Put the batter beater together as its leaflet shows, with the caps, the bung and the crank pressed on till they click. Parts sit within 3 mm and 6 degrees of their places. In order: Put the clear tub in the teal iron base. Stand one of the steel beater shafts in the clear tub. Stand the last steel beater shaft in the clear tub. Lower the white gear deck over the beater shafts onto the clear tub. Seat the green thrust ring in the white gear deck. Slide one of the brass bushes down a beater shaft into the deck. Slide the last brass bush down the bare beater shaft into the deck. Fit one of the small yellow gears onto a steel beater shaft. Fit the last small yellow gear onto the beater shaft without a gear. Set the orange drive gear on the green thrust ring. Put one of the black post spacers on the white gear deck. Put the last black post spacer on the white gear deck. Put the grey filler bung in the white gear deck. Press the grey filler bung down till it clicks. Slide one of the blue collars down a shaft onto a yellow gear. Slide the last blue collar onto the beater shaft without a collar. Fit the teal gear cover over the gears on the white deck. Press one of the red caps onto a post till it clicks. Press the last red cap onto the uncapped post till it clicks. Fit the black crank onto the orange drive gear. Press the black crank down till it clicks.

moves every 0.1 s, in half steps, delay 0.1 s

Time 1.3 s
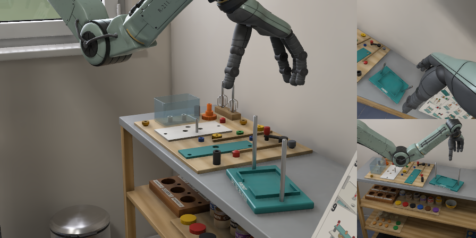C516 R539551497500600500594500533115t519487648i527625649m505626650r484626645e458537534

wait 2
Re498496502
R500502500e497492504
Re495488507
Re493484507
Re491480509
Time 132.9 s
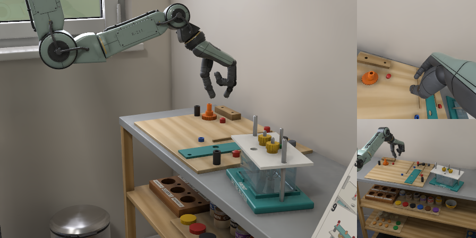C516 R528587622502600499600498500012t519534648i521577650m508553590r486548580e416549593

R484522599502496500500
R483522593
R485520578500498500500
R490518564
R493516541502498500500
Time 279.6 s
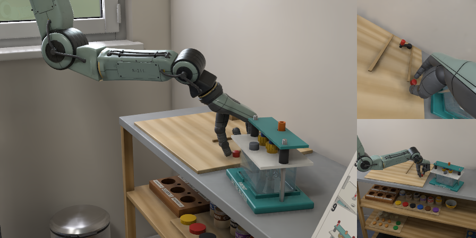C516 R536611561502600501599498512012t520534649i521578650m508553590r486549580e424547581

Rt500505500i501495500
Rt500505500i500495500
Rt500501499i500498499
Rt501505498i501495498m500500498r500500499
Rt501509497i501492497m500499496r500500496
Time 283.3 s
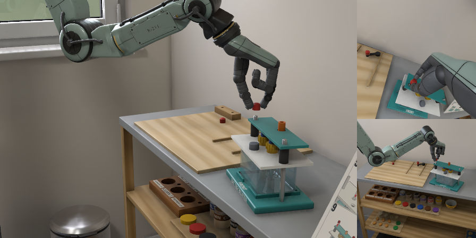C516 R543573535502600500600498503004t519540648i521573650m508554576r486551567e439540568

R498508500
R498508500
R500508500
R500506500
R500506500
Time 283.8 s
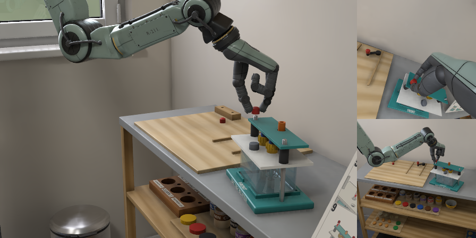C516 R543575535502600500600498503004t519540648i521573650m508554576r486551567e438541568

R500506500
R500506500
R500506500
R500508500
R500508500
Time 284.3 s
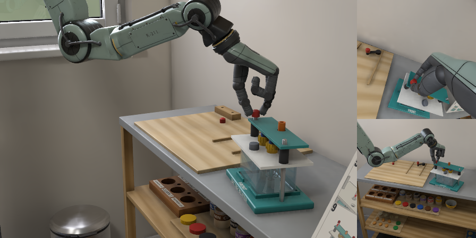C516 R543577534502600500600498503004t519540648i521573650m508554576r486551567e438541569

R500508500
hold
R500502500
hold
hold
R500504500t502513496i502487496m500500501r500500501
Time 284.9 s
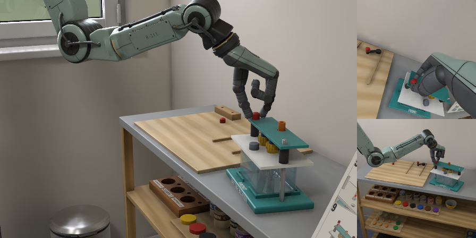C516 R543578534503600500600498503004t519540648i521573650m508554576r486551567e438541569

Rt504527490i505474490m500500502r500500502
R500506500t506540480i508461480
R500508500t506542479i507459478m500501500r499500500
R498512502i506459477m500500499r500500499
R500514502
R500516500t509541480m500500499
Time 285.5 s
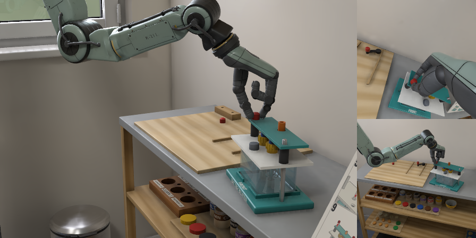C516 R543579534503600500600497502002t517542648i522572650m508554577r486551568e438541569

R500518500t510541479i508459478r500501499
hold
hold
R500508500
R500500500
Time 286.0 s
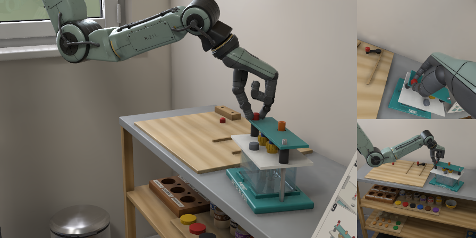C516 R543579534503600500600497503002t516542648i521572649m508554576r486552567e438541569

R500500500
hold
Rt511542479i508460479
R500500500t511539481i508462481m500500499
Rt508528489i505473489
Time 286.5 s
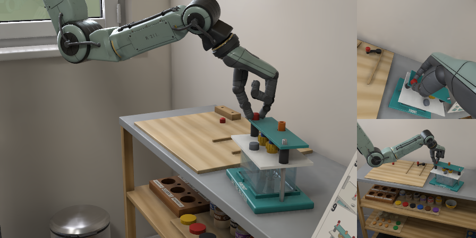C516 R543579534503600500600497503002t517542648i522572649m508554576r486552567e438541569

Rt502510497i501490497
Rt499500500i500500499m500500501
Ri500501500m500500501
Rt500500499
Rt500500499
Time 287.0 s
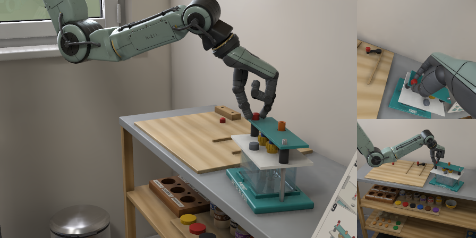C516 R543579534502600500600498503006t516540648i521575650m509554576r486552567e438541569

Rt501498500i500502500
Rt501494500i499505499m500499503r500498503
Rt503493501i499506500m500498505r500497507
Rt502496501i499503501m499499509r500497508
R500498500t502499501i500500501r500498507
R500492500i500498500m500501505r500500505
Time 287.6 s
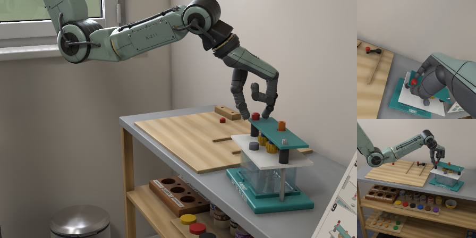C516 R543579534502600500600498503014t518533648i520581650m508552583r486549575e438541569

R500484502t501500500i500499500m500500503
R499484512m500500503r500500502
R497488525
R495496545m500500502
R494504563
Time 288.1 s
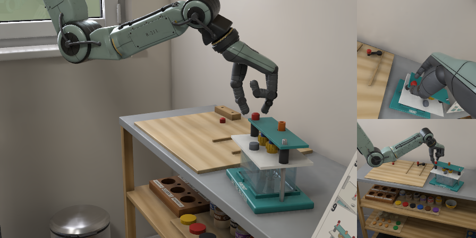C516 R543575538503600500600497502014t519533649i520580650m508552588r486548579e437542571

R492512582
R491516594
R490522600
R490524600
R492522600
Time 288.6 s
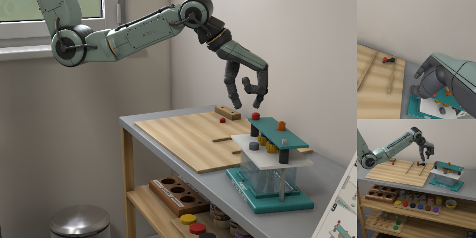C516 R540580562502600499600498502014t519533649i520580650m508552589r486548579e428546581

R492524600502500500500
R490526600
R490526598
R492526598
R490528600
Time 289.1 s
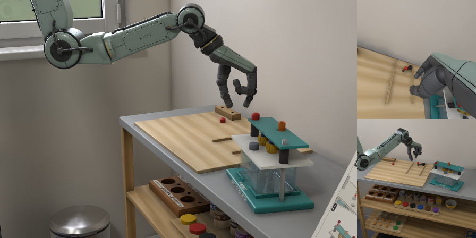C516 R538586590502600500600498502014t519533649i520580650m508552589r486548579e422548589

R490528598
R492528598
R492528598
R490530598
R491530594
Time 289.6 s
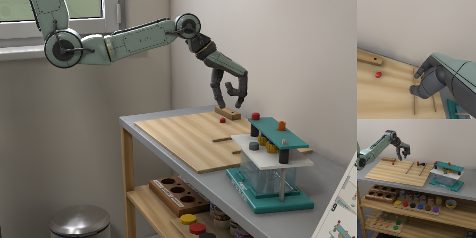C516 R536594617502600500600498502014t519533649i520580650m508552589r486548579e421548594

R493530590
R493528575
R493526557
R496518537
R498512520
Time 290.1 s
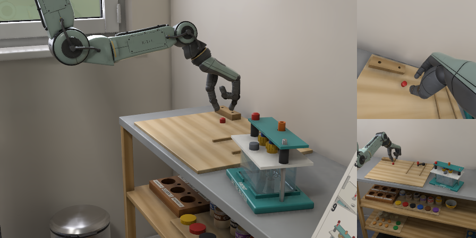C516 R534602638502600500600498502014t519533649i520580650m508552589r486548579e423547599

R499506508
hold
R500500500
hold
hold
R500508498
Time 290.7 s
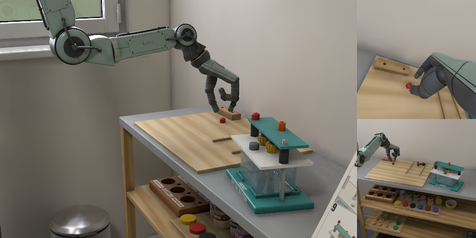C516 R534603640502600500600498502014t519533649i520580650m508552589r486548579e423547599

R500516498
R500528498
R500534498
R500528500
R500518500
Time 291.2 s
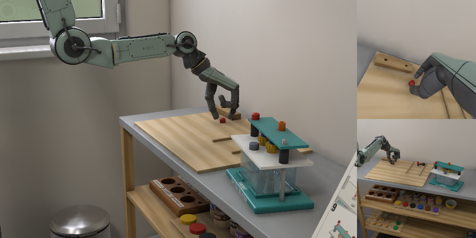C516 R534610639502600500600498502014t519533649i520580650m508552589r486548579e423547599

R498510500
hold
hold
Rt500502500i500497500
Rt500505500i501493500
hold
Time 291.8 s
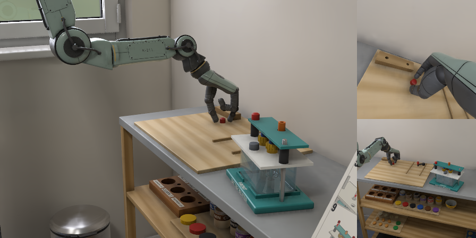C516 R533612639502600500600498502013t519534649i520579651m508552589r486548579e423547599

Rt500504500i501493500
Rt500504500i501494500
Rt500502499i500497499
Rt501506498i501494497m500500498r500500499
Rt501510497i501490496m500500496r500500496
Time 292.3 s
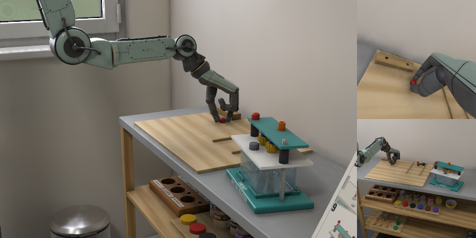C516 R533611639502600500600497502006t519537649i521572651m508552589r486548579e423547599

hold
Rm500500496r500500496
Rm500500496r500500497
Rt501510497m500500496r500500497
Rm500500496r500501497
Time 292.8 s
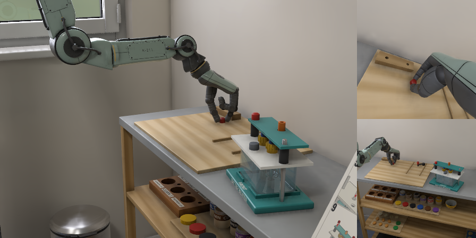C516 R533612639502600500600498502005t519538648i521571650m508553583r486548574e423547599

R500498500
R502492498m500500496r500501497
R501484492
R503474473m500501497r500501497
R506468453500502500500
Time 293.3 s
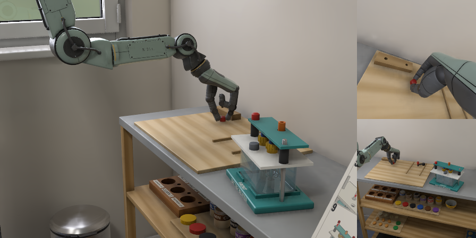C516 R534609638503600500600497502004t519539648i521571650m508553577r486550569e422548598

R510462432
R510458414r500502499
R512458404500502500500
R512458402
R512458400498502502500
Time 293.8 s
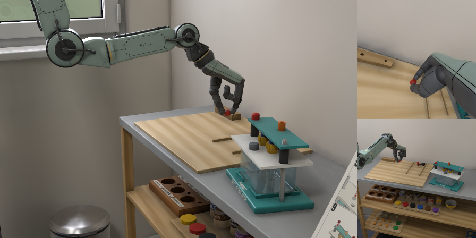C516 R536598616503600501600497501005t519539648i521571650m508554576r486552567e420548593

R514460400
R514460400498502500500
R514460400498504500500
R514462398
R514464398500502500500
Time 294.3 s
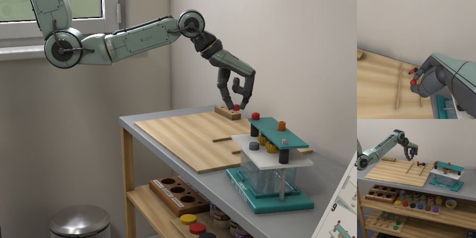C516 R540587588503600500600497499005t519539648i521571650m508554576r486552567e425547587

R514464398500502500500
R512466398
R514466398498504500500
R514468398
R514468398
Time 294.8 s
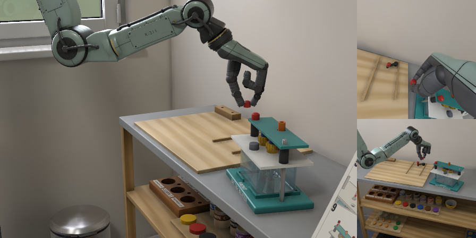C516 R543577559503600500600497497005t519539648i521571650m508554576r486552567e433544578

R513468396498502500500
R513470394
R513472396500502500500
R513474396500504500500
R513478394
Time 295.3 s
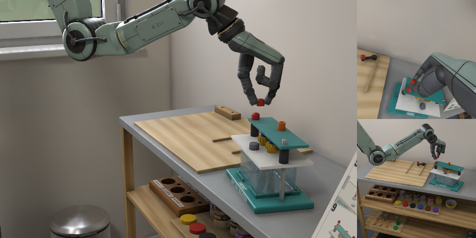C516 R547569530502600500600498495005t519539648i521571650m508554576r486552567e444537564

R513480394
R513484394498502500500
R513492394498504500500
R512502400
R508516420500502498500
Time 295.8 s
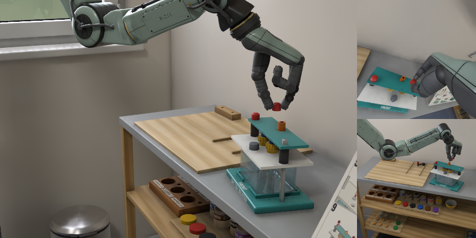C516 R551566501502600500600498493005t519539648i521571650m508554576r486552567e453525547

R505526443
R504528469498502498500
R503524490
hold
R500504502
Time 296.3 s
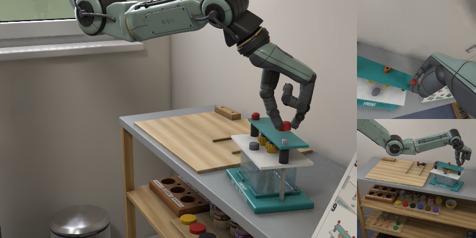C516 R552572490502600500600498492005t519539648i521571650m508554576r486552567e455521543

hold
hold
hold
R500500502
R498504502
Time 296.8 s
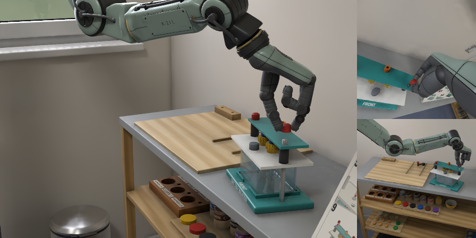C516 R552572490502600500600498492005t519539648i521571650m508554576r486552567e455522543

R498508500
R498508500
R498508500
R498508500
R498508500
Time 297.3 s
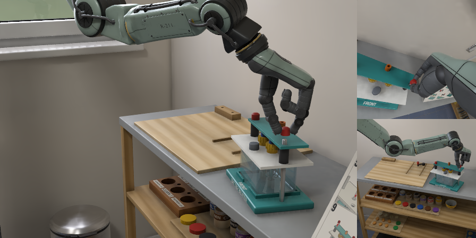C516 R552574490502600500600498492005t519539648i521571650m508554576r486552567e454522543

R500508500
R500508500t502510498
R500506500
R498506502
R498506502
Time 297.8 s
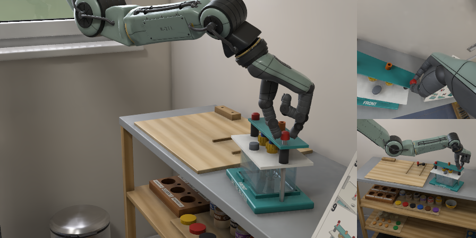C516 R551576490502600500600498492005t520539649i521571650m508554576r486552567e454522543

R500504500
R500506500
R500508500
R500508500
R500508500
